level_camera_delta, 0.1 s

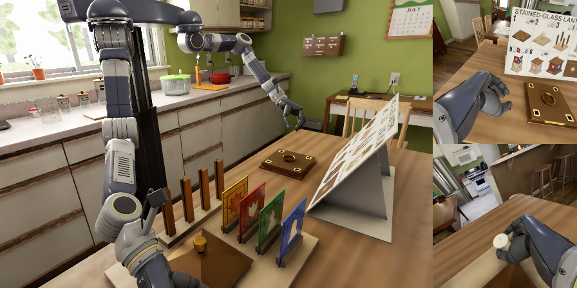R -16 387 227, 82 57 -3, -4 0 -100, 20, tips 15 22 124, 16 70 125, 6 44 71, -10 40 63, -21 39 57. L 314 341 973, -19 73 -65, -96 0 28, 16, tips 15 -31 124, 21 -62 126, 4 -62 125, -12 -63 122, -28 -65 109. Base. Camera 439, -2 39 92, 100 5 0

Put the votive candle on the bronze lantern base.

R500500500500500500485t502528492i503474491m500500499r500500499l503496503 L500500500500500500499t500500500i500500500m500500500r500500500 B500500500
